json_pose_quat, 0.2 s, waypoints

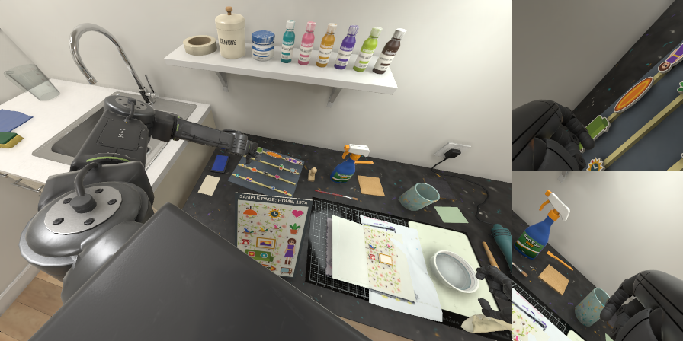R 378 -379 234, 28 9 -96, 91 28 30, 22, tips 14 15 90, 14 63 92, 6 37 62, -8 34 55, -18 33 50. L 527 311 101, 0 0 -100, -99 -15 0, 24, tips 13 -14 91, 13 -65 92, 5 -37 62, -8 -34 56, -18 -33 50. Base. Head 31 54. Camera 114 38 696, 50 30 -81, 52 -85 0
{"right": {"position": [0.378, -0.379, 0.234], "rotation": [0.089, 0.588, 0.795, 0.121], "gripper": 0.022, "thumb": [0.014, 0.015, 0.090], "index": [0.014, 0.063, 0.092], "middle": [0.006, 0.037, 0.062], "ring": [-0.008, 0.034, 0.055], "little": [-0.018, 0.033, 0.050]}, "left": {"position": [0.527, 0.311, 0.101], "rotation": [0.001, 0.759, -0.651, 0.001], "gripper": 0.024, "thumb": [0.013, -0.014, 0.091], "index": [0.013, -0.065, 0.092], "middle": [0.005, -0.037, 0.062], "ring": [-0.008, -0.034, 0.056], "little": [-0.018, -0.033, 0.050]}, "base": [0.000, 0.000, 0.000], "head": [0.549, 0.950]}

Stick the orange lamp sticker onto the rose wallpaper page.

{"right": {"gripper": 0.023}, "left": {"position": [0.528, 0.309, 0.074], "gripper": 0.025, "index": [0.014, -0.066, 0.092], "middle": [0.005, -0.036, 0.062]}, "head": [0.548, 0.949]}
